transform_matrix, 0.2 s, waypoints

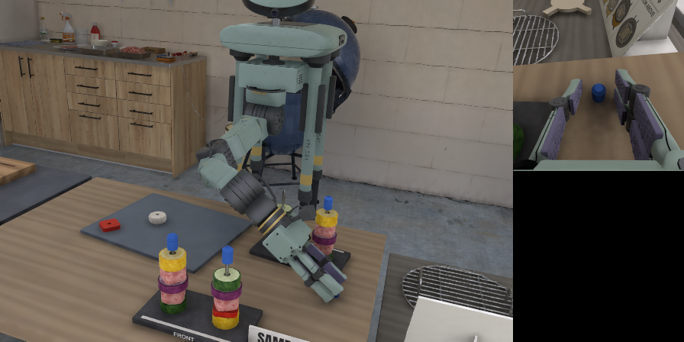R 918 360 29, 11 81 -57, 99 -14 0, 42. Base. Camera 1672 429 526, -89 -28 -35, -31 95 5
matrix: 0.080 0.991 0.111 0.918 0.564 -0.137 0.814 0.360 0.822 -0.003 -0.570 0.029; gripper: 0.042
base: 0.000 0.000 0.000

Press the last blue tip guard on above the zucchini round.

matrix: 0.080 0.990 0.112 0.918 0.564 -0.138 0.814 0.360 0.822 -0.002 -0.570 0.028
